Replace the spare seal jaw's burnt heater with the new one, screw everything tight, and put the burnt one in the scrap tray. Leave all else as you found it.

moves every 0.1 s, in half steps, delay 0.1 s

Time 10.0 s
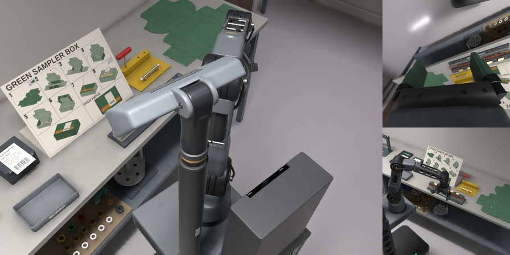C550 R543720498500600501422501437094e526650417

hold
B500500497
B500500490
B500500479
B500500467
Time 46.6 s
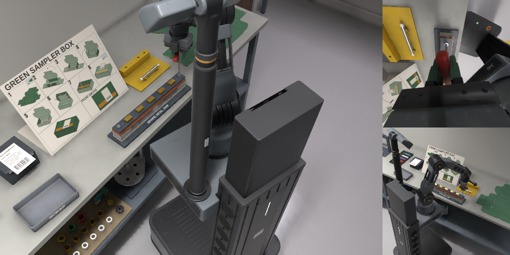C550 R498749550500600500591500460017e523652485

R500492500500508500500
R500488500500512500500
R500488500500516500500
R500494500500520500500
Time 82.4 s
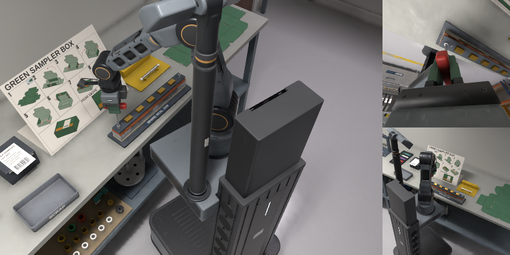C550 R444749481500600500496500600017e512651467

R501502502500392500500
R501502502500390500500
R498502501500390500500
R498502501499388498500
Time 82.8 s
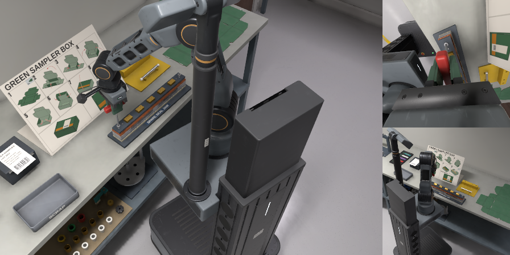C550 R444749481500600500428500569017e512651467

R498502501500388500500
R500502500498390501500
R500502500498390501500
R500502500500390500500
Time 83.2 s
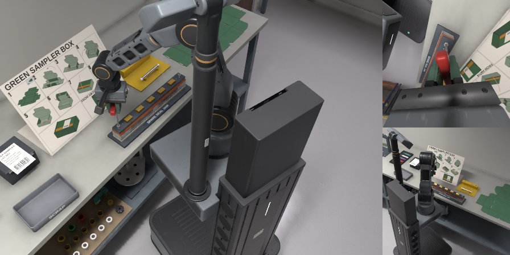C550 R444749481500600500400500494017e512651467

R500502500500390500500
R500502500500390500500
R500502500499392498500
R500502500499390498500
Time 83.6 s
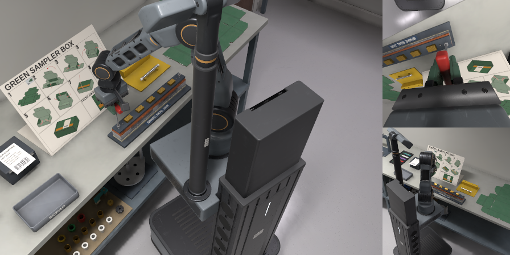C550 R444749481500600500436500423017e512651467

R500502500500390500500
R500502500500390500500
R500502500500388500500
R500502500500392500500
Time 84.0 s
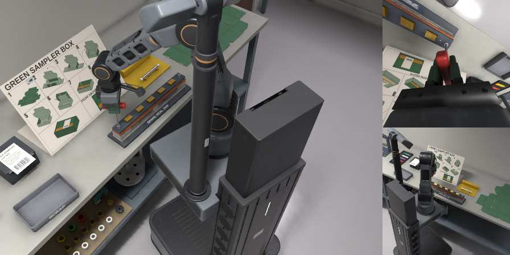C550 R444749481500600500512500401017e512651467

R502502499500390500500
R502502499500390500500
R502502499500390500500
R500502500499390498500
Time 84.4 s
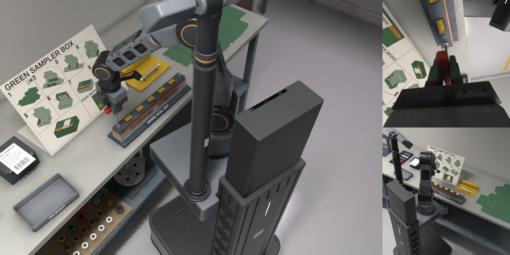C550 R444749481500600500580500440017e512651467

R500502500499390498500
R502502499498390501500
R503502501498390501500
R503502501500398500500
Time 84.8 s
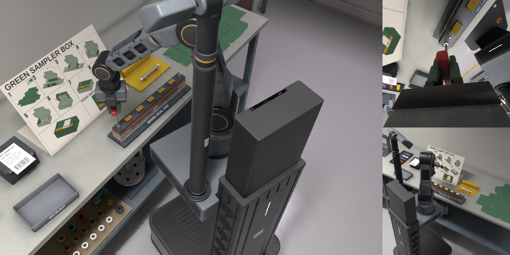C550 R444749481499600500598501518017e512651467

R500502500500436500500
R500502500500476500500
hold
hold
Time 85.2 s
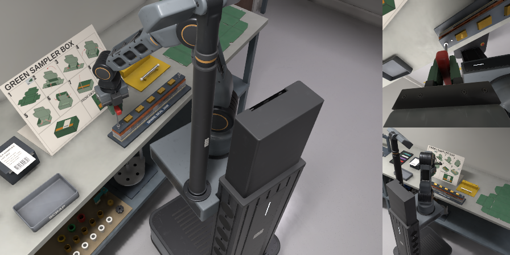C550 R444749481499600500584500554017e512651467

R500492500
R501482502
R500474506
R502474516
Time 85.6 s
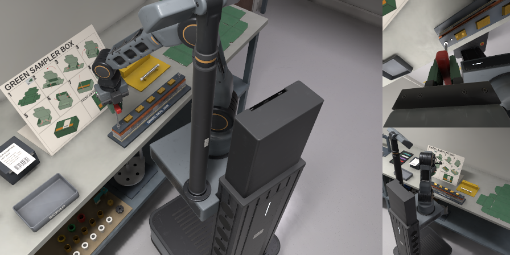C550 R444747481500600500584500554017e513650467

R505478539499504498500
R508484564
R508490585500506500500
R509494600500506500500
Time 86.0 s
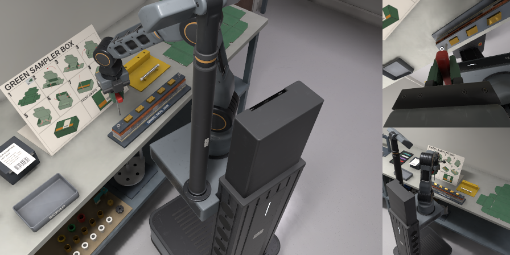C550 R445742491500600499585500552017e515650468

R507498605502506499500
R503502606502506499500
R500504605503506501500
R499506608501506502500
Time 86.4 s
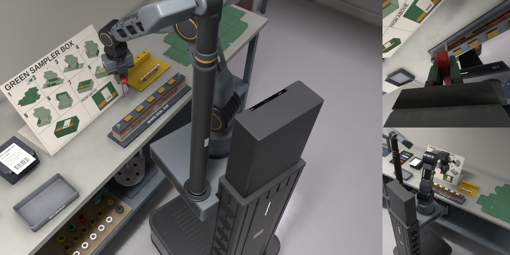C550 R447742514500600499588500548017e511652475

R497506608500506500500
R495508607502506499500
R492510606502508499500
R488512608
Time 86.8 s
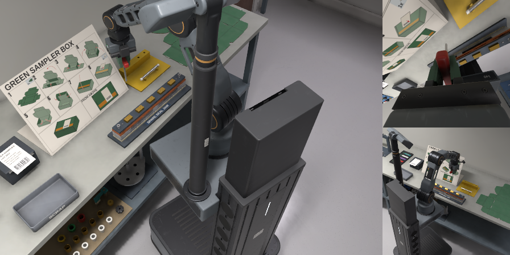C550 R446744537500600499590500544017e505656486

R486514606503506501500
R484516601503506501500
R485518588500506500500
R485520572500506500500
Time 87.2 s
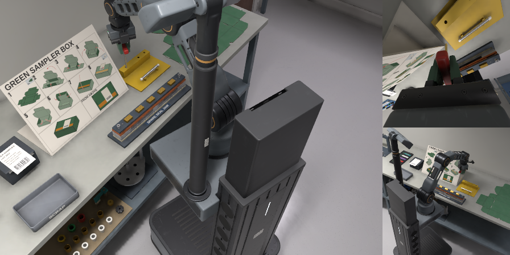C550 R444747559500600500592500540017e498665499

R489522547
R493524526
R497520510
R499514503
